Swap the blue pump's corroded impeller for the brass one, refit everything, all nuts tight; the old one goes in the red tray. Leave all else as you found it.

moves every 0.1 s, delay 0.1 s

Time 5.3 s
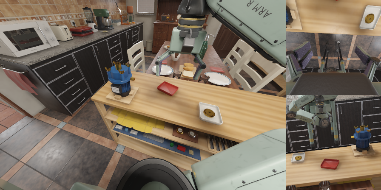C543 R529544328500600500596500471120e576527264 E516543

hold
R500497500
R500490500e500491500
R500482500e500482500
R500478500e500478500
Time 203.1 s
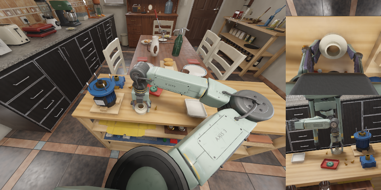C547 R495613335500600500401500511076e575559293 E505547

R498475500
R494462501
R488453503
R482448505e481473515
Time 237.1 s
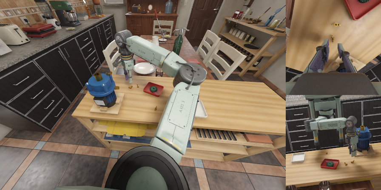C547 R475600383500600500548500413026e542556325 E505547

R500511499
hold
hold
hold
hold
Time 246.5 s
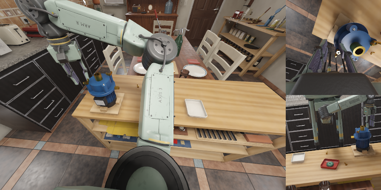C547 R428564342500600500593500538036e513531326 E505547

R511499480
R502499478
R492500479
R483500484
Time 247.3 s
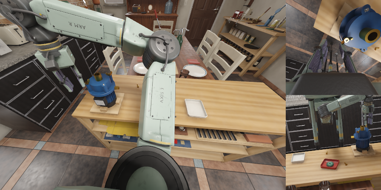C547 R424564331501600500593499538037e509529325 E505547

R492500522
R503501520
R513500517
R521500512
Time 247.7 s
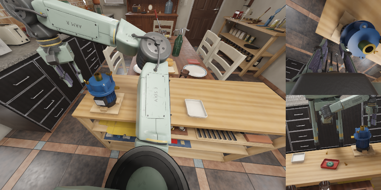C547 R421564340501600500593500538036e507530327 E505547

R524500504e523499496
R521500493
R515500484
R508500479
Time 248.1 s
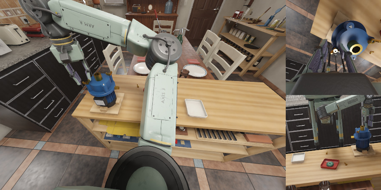C547 R430563340500600500593500538036e515530325 E505547

R503499476
R492499479
R483500486
R478500495
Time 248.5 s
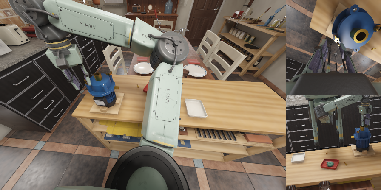C547 R429563332500600501593499538037e514528324 E505547

R477500503
R482500512
R489501518
R497500522
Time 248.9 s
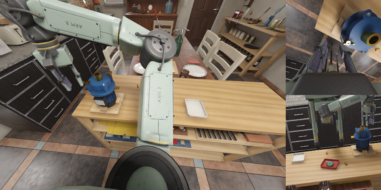C547 R421563334501600500593499538036e506529326 E505547

R503500521
R502500517
R500500514
R509500513
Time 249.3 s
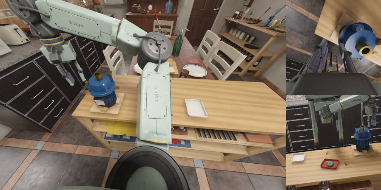C547 R421563342500600500593500538036e505530327 E505547

R521500511
R524500500e524498496
R519500489
R512502483
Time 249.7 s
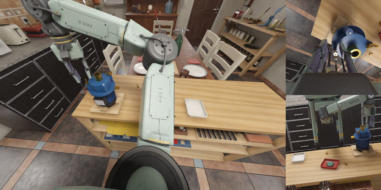C547 R429563344500600500593500538036e513530325 E505547

R508504485
R504503491
hold
hold
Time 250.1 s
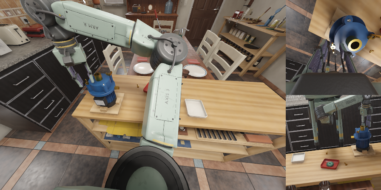C547 R432565339500600500593500538036e516530325 E505547

R500500500500500500464
hold
hold
hold
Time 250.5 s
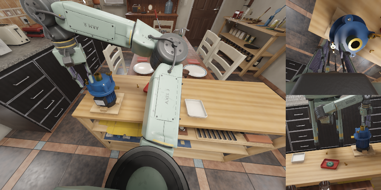C547 R432565339500600500593499538024e516530325 E505547

hold
hold
hold
hold
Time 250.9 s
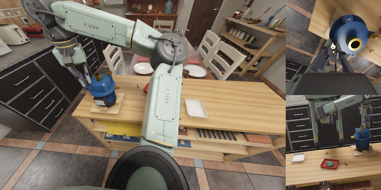C547 R432565339500600500593499538012e516530325 E505547

hold
hold
hold
hold
R500500500500522500500e500500500
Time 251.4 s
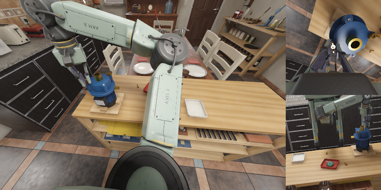C547 R432565339500600500593499538011e516530325 E505547

R500500500500543500500e501498499
R500500500500552500500e500502501
R500500500500552500500
R500500500500553500500e500500500
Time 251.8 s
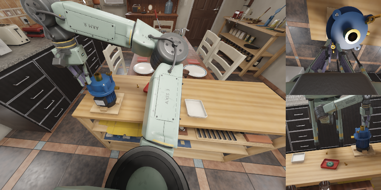C547 R432565339500600500598500480011e517529324 E505547

R500500500500553500500e500500500
R500500500500553500500e499502501
R500500500500552500500e499503502
R499500500500553500500e499501501
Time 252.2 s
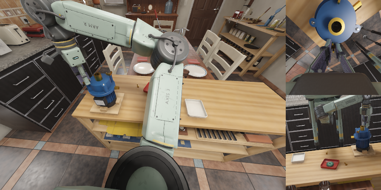C547 R432565339500600500565500424011e517529324 E505547

R499500500500552500500e500498499
R499500500500552500500e500497498
R500500500500553500500e499502501
R500500501500552499500e499501501
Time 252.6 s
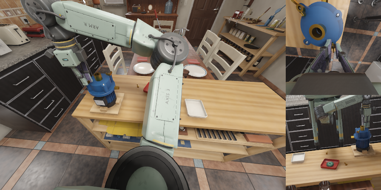C547 R431565339500600500483500401011e517530324 E505547

R500500501500552499500e499501501
R500500501500553500500e500496498
R500500501501552500500e500499499
R500500501501546500500e500498499
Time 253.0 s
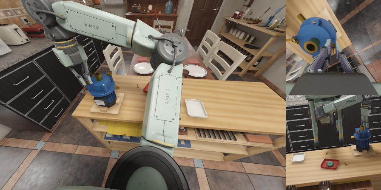C547 R431565339499600499420499440011e517529324 E505547

R500500501500541500500e499503502
R500500501500538500500
R500500501500535499500e499498499
R500500501500523499500
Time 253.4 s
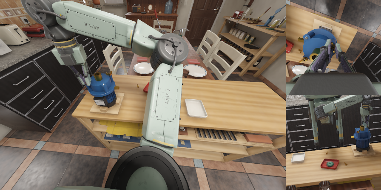C547 R431565339499600500401499486011e517530324 E505547

hold
hold
R500500500501502500515
hold
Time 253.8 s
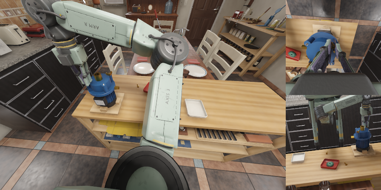C547 R431565339499600500400499505011e517529324 E505547

hold
hold
hold
hold
